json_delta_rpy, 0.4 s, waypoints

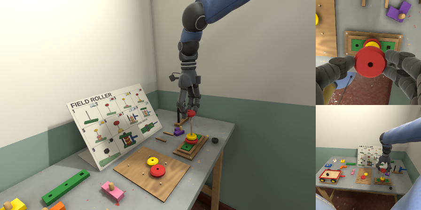R 680 33 182, 0 1 -100, 65 -76 -1, 49, tips 0 -34 176, 15 37 178, -15 38 178. Base. Camera 124 276 423, 93 -19 -32, -22 -97 -7

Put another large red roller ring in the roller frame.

{"arm": {"position": {"x": 0.0, "y": -13.4, "z": -4.3}, "rotation": {"roll": -0.4, "pitch": 0.2, "yaw": 0.0}, "grip": 0.22, "thumb": {"thumb_x": 0.0, "thumb_y": 20.3, "thumb_z": -6.4}, "index": {"index_x": 0.0, "index_y": -17.4, "index_z": -3.8}, "middle": {"middle_x": 0.0, "middle_y": -16.7, "middle_z": -3.8}}}
